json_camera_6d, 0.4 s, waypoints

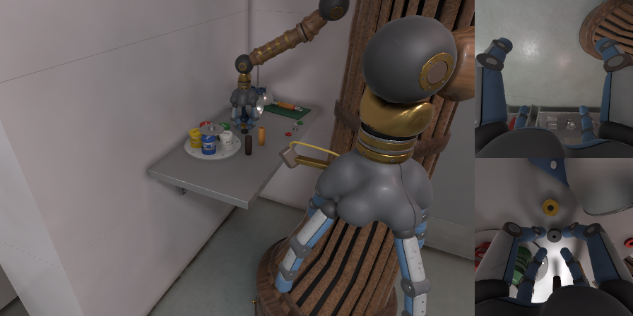R 33 -162 1556, 1 85 52, 72 36 -60, 49, tips 0 -35 178, 34 0 179, 0 34 179, -35 0 178. L 167 145 469, 1 85 53, -33 -50 80, 195, tips 0 110 179, 110 0 179, 0 -110 179, -110 0 179. Base. Camera 733, -1 -85 -53
{"right": {"position": [0.033, -0.162, 1.556], "rotation": [0.696, -0.381, 0.609, 0.718, 0.357, -0.597], "gripper": 0.049, "thumb": [0.000, -0.035, 0.178], "index": [0.034, 0.000, 0.179], "middle": [0.000, 0.034, 0.179], "ring": [-0.035, 0.000, 0.178]}, "left": {"position": [0.167, 0.145, 0.469], "rotation": [-0.945, 0.180, -0.272, -0.326, -0.498, 0.803], "gripper": 0.195, "thumb": [0.000, 0.110, 0.179], "index": [0.110, 0.000, 0.179], "middle": [0.000, -0.110, 0.179], "ring": [-0.110, 0.000, 0.179]}, "base": [0.000, 0.000, 0.000]}

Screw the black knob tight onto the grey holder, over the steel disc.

{"right": {"position": [0.033, -0.135, 1.575], "rotation": [0.702, -0.386, 0.598, 0.712, 0.369, -0.598], "gripper": 0.050, "thumb": [0.000, -0.034, 0.179], "index": [0.035, 0.000, 0.179], "middle": [0.000, 0.035, 0.179], "ring": [-0.034, 0.000, 0.179]}, "left": {"position": [0.167, 0.144, 0.469], "rotation": [-0.945, 0.179, -0.273, -0.326, -0.498, 0.804], "gripper": 0.195, "thumb": [0.000, 0.110, 0.179], "index": [0.110, 0.000, 0.179], "middle": [0.000, -0.110, 0.179], "ring": [-0.110, 0.000, 0.179]}, "base": [0.000, 0.000, 0.000]}
